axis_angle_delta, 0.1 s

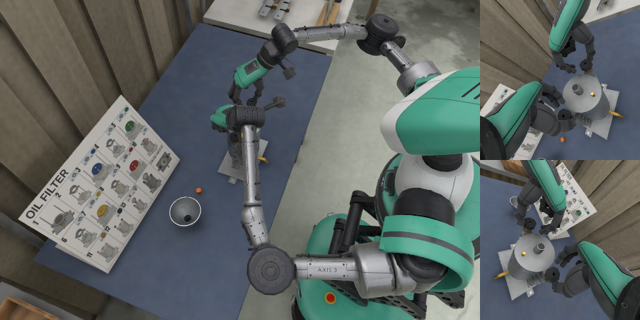R 570 -138 994, -1 1 -100, 80 61 0, 35, tips 10 21 124, 23 70 125, 6 70 125, -10 40 66, -22 39 59. L 564 -9 995, 0 1 -100, -79 61 1, 37, tips 26 -18 125, 24 -70 125, 6 -70 125, -10 -41 66, -22 -40 59. Base. Camera 320 528 1810, 20 -48 -85, -93 -38 -1

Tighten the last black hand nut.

right position: 0.0 0.5 0.0; rotation: 0.61 0.77 0.18 0.1; gripper: 3.8; thumb: 1.0 -0.1 0.0; index: 0.0 0.5 0.0; middle: 0.0 0.5 0.0; ring: 0.0 0.0 0.0; little: 0.0 0.0 0.0
left position: 0.7 0.6 0.0; rotation: 0.40 -0.92 -0.03 0.3; gripper: 3.5; thumb: -1.8 -0.7 -0.3; index: 0.0 -0.6 0.0; middle: 0.0 -0.5 0.0; ring: 0.0 0.0 0.0; little: 0.0 0.0 0.0
